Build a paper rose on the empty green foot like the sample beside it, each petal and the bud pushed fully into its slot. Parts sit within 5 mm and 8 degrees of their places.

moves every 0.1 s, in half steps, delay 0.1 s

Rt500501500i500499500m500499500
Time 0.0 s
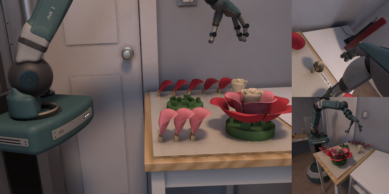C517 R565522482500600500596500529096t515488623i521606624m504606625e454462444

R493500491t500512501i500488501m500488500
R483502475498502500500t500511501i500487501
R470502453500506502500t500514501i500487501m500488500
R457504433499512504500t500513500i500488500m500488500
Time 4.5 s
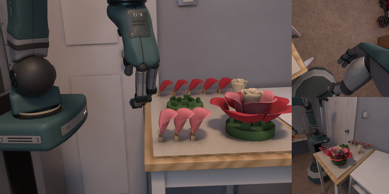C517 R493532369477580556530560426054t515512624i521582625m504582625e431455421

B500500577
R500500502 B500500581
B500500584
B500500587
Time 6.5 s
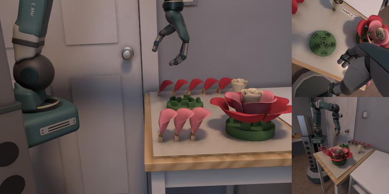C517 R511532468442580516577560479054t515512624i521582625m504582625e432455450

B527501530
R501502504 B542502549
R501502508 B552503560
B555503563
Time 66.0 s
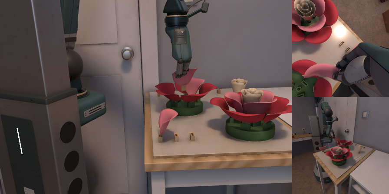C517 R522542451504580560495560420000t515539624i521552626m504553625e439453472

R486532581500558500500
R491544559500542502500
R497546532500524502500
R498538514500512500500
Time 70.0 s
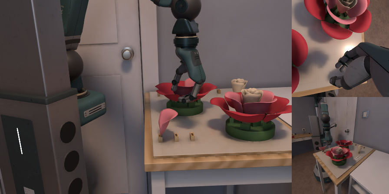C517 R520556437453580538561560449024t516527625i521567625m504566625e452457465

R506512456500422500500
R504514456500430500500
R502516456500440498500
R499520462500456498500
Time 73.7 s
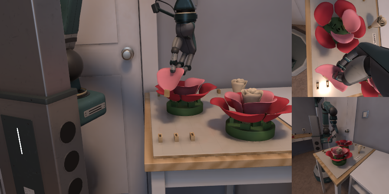C517 R517540447462580454551560561000t515539624i521554625m504553625e443454473

R491486577500418502500
R491490576500418500500
R491494576500418500500
R491498577500418500500
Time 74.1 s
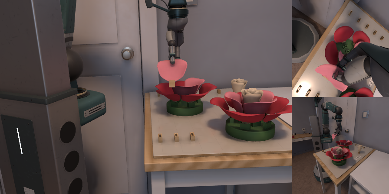C517 R517536462494580440509560579000t515540624i521554625m504553625e436453476

R491506579500420500500
R491514579500420500500
R490530581500420502500
R491546577500424502500
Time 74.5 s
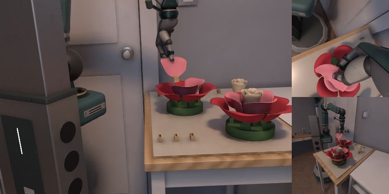C517 R517537479528580447464560571000t515540624i521554625m504553625e431453477

R493560560500438500500
R495562538500456500500
R497554518500476500500
R499542508500490500500
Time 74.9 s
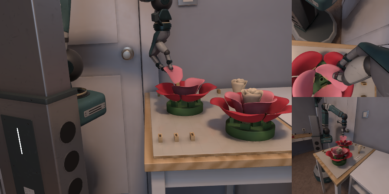C517 R516548492548580464436560548000t515540624i521554625m504553625e434453478

R500522502
R500508500
hold
hold
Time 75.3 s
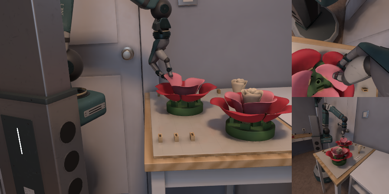C517 R516554493549580466434560545000t515540624i521554625m504553625e436453479

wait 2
R496502499t500510496i500492497
R492504501
R492508501
R496510499
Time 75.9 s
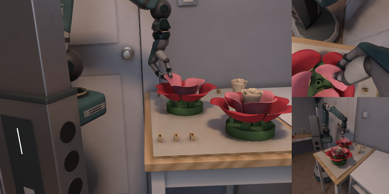C517 R515554493549580466434560545000t515540624i522554625m504553625e436453479

R500512500
R502512500
R502508498
R505504497
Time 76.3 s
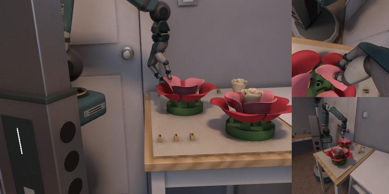C517 R515557493549580466434560545000t515539623i522553625m504553625e437453479

R507502495
R507504495
R507508495
R504510499
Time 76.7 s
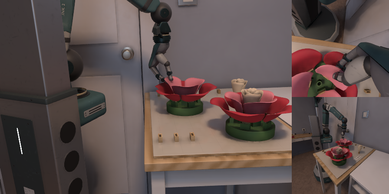C517 R516557493549580466434560545000t514539623i522553625m504553625e438453479

R502514498
R500516498
R500512498
hold
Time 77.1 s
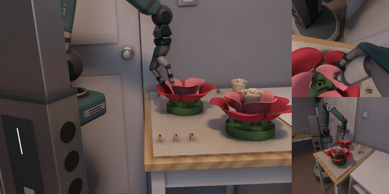C517 R517560492549580466434560545000t514539624i522553625m504553625e440453480

hold
hold
R502498500t501506498i499497499m500498499
R502494500t500501500i500499500m500499500
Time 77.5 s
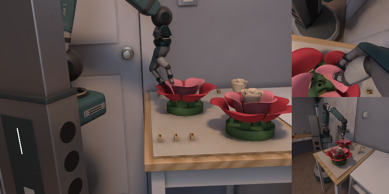C517 R516560492549580466434560545000t514538624i522553625m504552624e440453480

R500496500t500498500i500502500m500502500
R496498501t500496500i500504500m500504500
R493492505t500490500i500512500m500513500
R489484506t501477500i500525500m500524500
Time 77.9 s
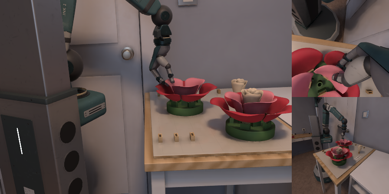C517 R516560492549580466434560545004t514536624i522555625m504554625e439453480

R480480513t501468500i500533500m500530500
R475478519500502498500t501472500i500529500m501537500
R501468518501516496500t500483500i500519500m501532499
R537460511503534492500i500517499m501525497
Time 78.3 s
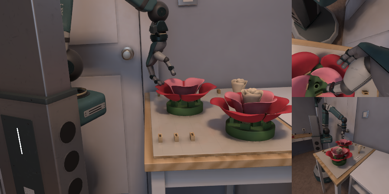C517 R513555495550580466435560546061t515507625i521582626m504583625e434453478

R570466506506556487500i499507499m501513498
R584476504510574483500i499500500m500496501
R585486502513582482500m499489503
R581490502517582482500
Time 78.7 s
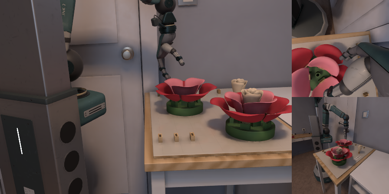C517 R524549496541578452460562568087t515499625i521597625m505605623e440453480

R573494498519582481500m500494501
R571496498521580481500
R569496496523580481500m500499500
R569496496527580482500
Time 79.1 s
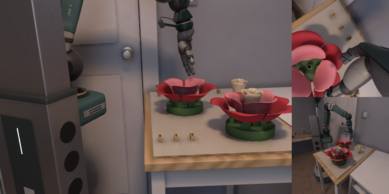C517 R539547495520581444513554583081t515499625i521595625m504595625e448455481

R565498495529578482500
R565500495531578482500
R568500494533576483500
R570502492537576483500
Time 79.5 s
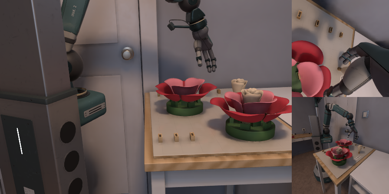C517 R552547495501590456563534570081t515499625i521595625m504595625e455457481

R574506490539574483500
R578508489539572483500
R578512489537562483500
R574516490533552484500
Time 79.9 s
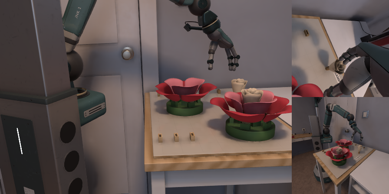C517 R567548494494598483594511533080t515499625i521595625m504595625e462460481

R560522492522534489500
R541524494511518494500
R521516497505506497500
hold
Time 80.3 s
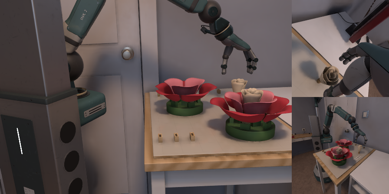C517 R579552493499600500600501508080t515499625i521595625m504595625e471464480

hold
hold
R500518500t500511500i500488500m500488500
R502536500
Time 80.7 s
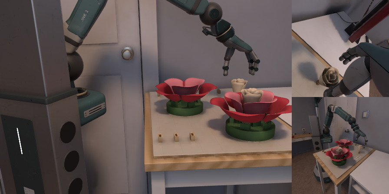C517 R580553493500600501600500507080t515500625i521595625m504594625e471464480

R502546500t500511500i500489500m500488500
R500544500t500510500i501491500
R498536500t500503500i501495500m500495500
R500528500t500502500i500495500m500495500
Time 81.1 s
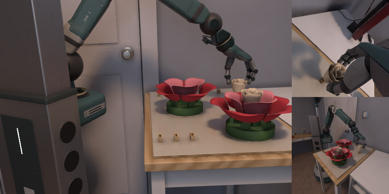C517 R580562493500600501600500507052t515513625i521580626m504581626e475466480

R500516500i500499500m500499500
R500510500t500506499i500496499m500497499
Rt501511499i500493499m500496499
Rt501511499i500493499m500495499
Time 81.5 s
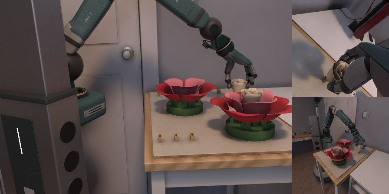C517 R580565493500600501600500507047t515515624i521576625m504578625e476468481

Ri500493499m500495499
Rt500507499i500495499
Rt500504500i499496500m500497500
Rt500503499i499498500m500498500
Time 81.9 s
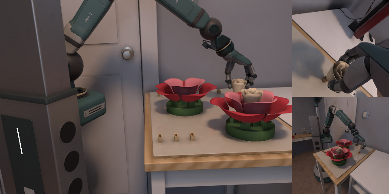C517 R580565493500600501600500507042t515518624i521574625m504575625e476468481

Rt500502500i500499500m500499500
R500498500t500501500
R500490500t499500500
R500478500i500500501
R500470500m500501500
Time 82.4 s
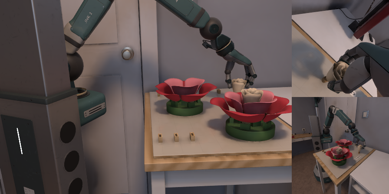C517 R580565493500600501600500507043t515517624i521574625m504575625e476467481

R500462500
R494448499t500502500i500499499m500499500
R482434495m500498500
R461424492
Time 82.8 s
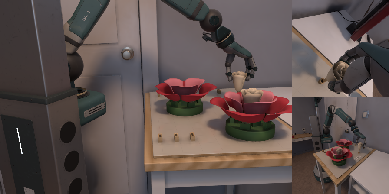C517 R580557493500600501600500507044t515516624i521574626m504576625e473465480

R441420489i500499500
R425424487500502500500
R413434483
R404450482500502502500
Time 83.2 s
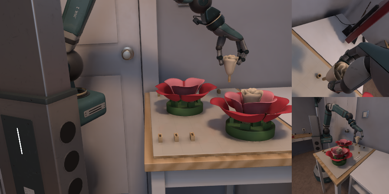C517 R569541491501600501600499507043t515517624i521574625m504575625e458458479

R398464479t500501500
R394484479
R394502479498502502500
R402530482
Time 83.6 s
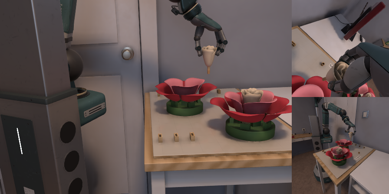C517 R549533488501600500600499505043t515516624i521574625m504575625e436453477

R417554484
R443568488
R465568493
R484558496
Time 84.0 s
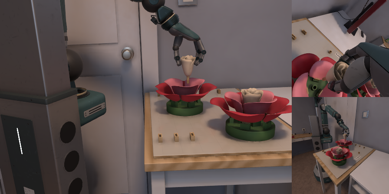C517 R531542485501600500600499505043t515516624i521574625m504575625e423453476

R494544497
R498524498
hold
R500500500
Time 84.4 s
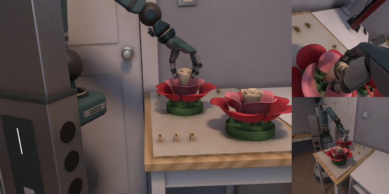C517 R529552484500600499600500505043t515516624i521574625m504575625e426453476

hold
hold
R498506500500500500500
R496512497
R499512496
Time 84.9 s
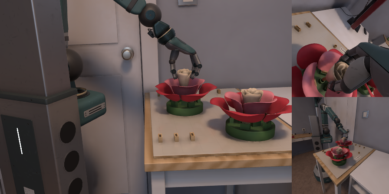C517 R529553484500600499600500505043t515516624i521574625m504575625e426453476

R503510496
R504508499
R502508498500500500500
R502508500
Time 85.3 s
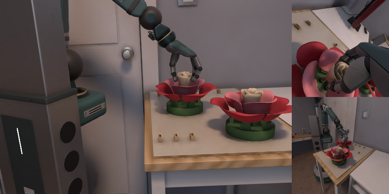C517 R529555483500600499600500504043t515516624i521574625m504575625e427453476

R500512502
R499520504
R499526504
R500520502
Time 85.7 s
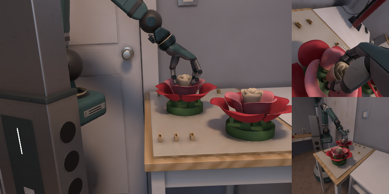C517 R529558484500600499600500505043t515516624i521574625m504575625e429453477

Ri500503500m500502500
Ri500503500
hold
hold
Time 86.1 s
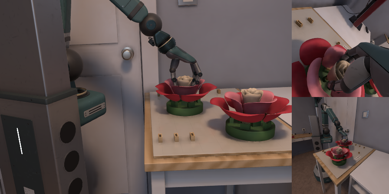C517 R529560484500600499600500505044t515517624i521576625m504576625e431453477

R500496500t500493501i500507501m500507501
R500494500t500480501i500516502m500520501
R500494500t501475500i500524500m500526501
R502494500t501478498i500522498m500522499
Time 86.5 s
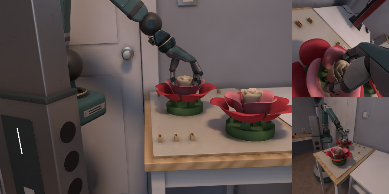C517 R529559484500600499600500505069t515505626i521588627m504589627e431453477

R502490500i500514497m500513498
R502482500t500487496i500513496m500511498
R502468500t499486496i500513496m500510498
R502452500t499489496i500512495m500507498
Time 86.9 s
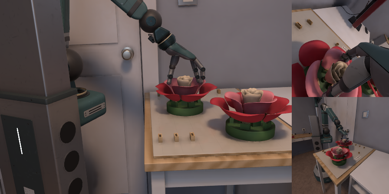C517 R529556484500600499600500505096t516490624i521602625m504606625e429453477

R500442500t500498500i500504499m500501500
R500434500t500503501i500499500m500497501
R500426500
R500420500t500502501
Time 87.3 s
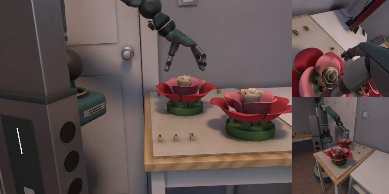C517 R529544484500600499600500505096t515486622i521606624m504608625e422453476

R500426500
R500436500
R500452500
R500464500
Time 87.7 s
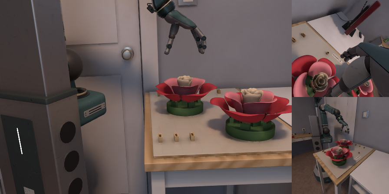C517 R529529484500600499600500505096t515487623i521606624m504607625e416454476

R500482500
hold
hold
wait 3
R502502502
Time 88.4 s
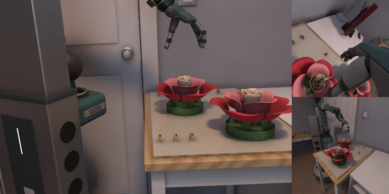C517 R529526484500600499600500505096t515488623i521606624m504607625e414454476

hold
hold
hold
hold
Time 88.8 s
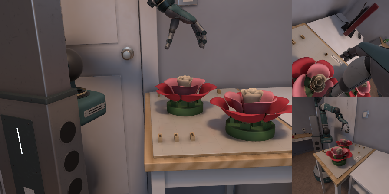C517 R530526484500600499600500505096t515488623i521606624m504607625e415454476

hold
hold
hold
hold
